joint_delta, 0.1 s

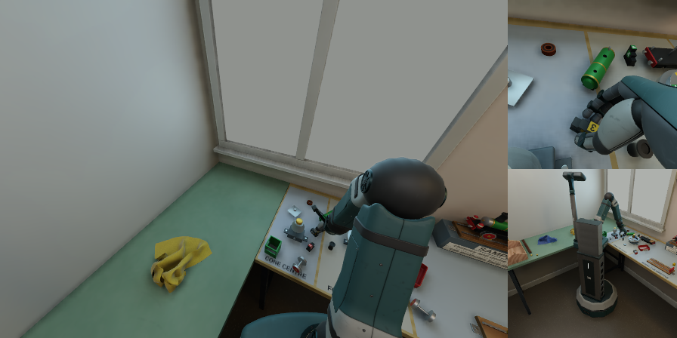R joints 23 24 134 -6 48, 478 -137 30, 19 41 -89, 46 -84 -28, 24, tips 15 27 125, 24 66 126, 6 66 126. Torso joints 618. Base. Camera 27 171 744, 80 -2 -61, -3 -100 0

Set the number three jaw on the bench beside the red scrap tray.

R500500500500500490t500506499i500493499m500494499 B500500500
